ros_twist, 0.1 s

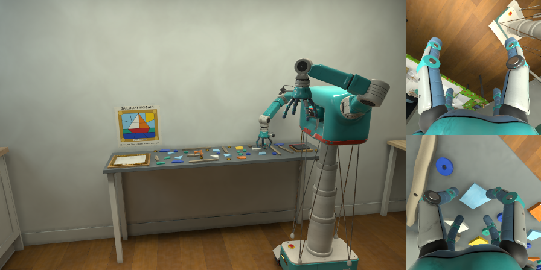R 280 -445 63, 0 0 -100, 99 -14 0, 67, tips 0 -43 123, 38 0 123, 0 38 123, -38 0 123. L 389 428 485, 0 0 -100, 0 -100 0, 126, tips 0 73 123, 73 0 123, 0 -73 123, -73 0 123. Base. Camera 922 1635 738, -8 -96 -26, -100 9 -2

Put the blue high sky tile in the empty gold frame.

right_twist: {linear: {x: 0.000, y: 0.000, z: 0.000}, angular: {x: 0.00, y: 0.00, z: 0.00}}
right_gripper: {position: 0.063}
right_thumb: {thumb_x: 0.000, thumb_y: -0.014, thumb_z: 0.004}
right_index: {index_x: 0.071, index_y: 0.000, index_z: 0.020}
right_middle: {middle_x: 0.000, middle_y: 0.071, middle_z: 0.019}
right_ring: {ring_x: -0.071, ring_y: 0.000, ring_z: 0.020}
left_twist: {linear: {x: 0.000, y: 0.000, z: 0.000}, angular: {x: 0.00, y: 0.00, z: 0.00}}
left_gripper: {position: 0.126}
left_thumb: {thumb_x: 0.000, thumb_y: 0.000, thumb_z: 0.000}
left_index: {index_x: 0.000, index_y: 0.000, index_z: 0.000}
left_middle: {middle_x: 0.000, middle_y: 0.000, middle_z: 0.000}
left_ring: {ring_x: 0.000, ring_y: 0.000, ring_z: 0.000}
cmd_vel: {linear: {x: 0.000, y: 0.000}, angular: {z: 0.00}}
